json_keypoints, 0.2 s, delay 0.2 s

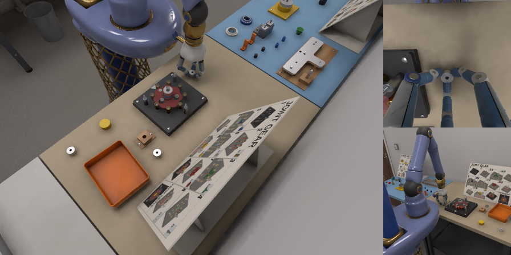R 347 33 867, -1 0 -100, 52 85 0, 20, tips 0 -18 146, 15 9 146, -17 10 146. Base. Camera 736 -418 1517, -30 36 -88, 73 68 3
{"arm": {"points": [347.9, 32.6, 986.6, 336.1, 16.1, 866.7, 357.1, 50.2, 866.6], "thumb": [0.0, -17.7, 145.8], "index": [15.0, 8.6, 145.6], "middle": [-16.5, 9.6, 145.9]}, "base": [0.0, 0.0, 0.000]}

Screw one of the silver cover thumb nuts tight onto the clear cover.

{"arm": {"points": [350.5, 29.5, 1007.4, 343.9, 18.2, 887.5, 355.9, 40.3, 887.3], "thumb": [0.0, -9.1, 142.1], "index": [3.3, 1.7, 139.9], "middle": [-4.8, 2.8, 140.2]}, "base": [0.0, 0.1, 0.000]}
